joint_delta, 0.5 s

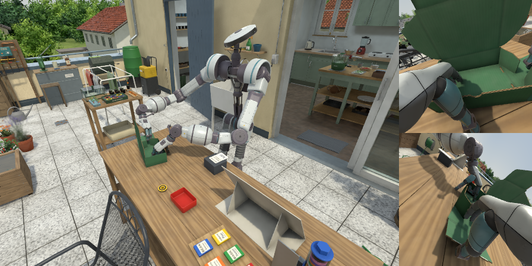R joints 25 49 -15 83 93 -68 -73, 634 -417 40, 16 13 -98, 36 92 18, 83, tips 21 6 153, 30 108 155, 6 111 154. L joints 45 10 -54 84 22 -64 52, 698 -165 17, -7 -29 -95, -99 14 3, 85, tips 22 13 152, 22 -132 152, 9 -55 93. Torso joints 568. Base. Camera 1407 971 934, -62 -62 -49, -70 72 -2

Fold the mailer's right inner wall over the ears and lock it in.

R521481482509477506527481t500499500i500479500m500478500 L508494500479522483492496t500500500i497503500m500500500 T499 B500500500
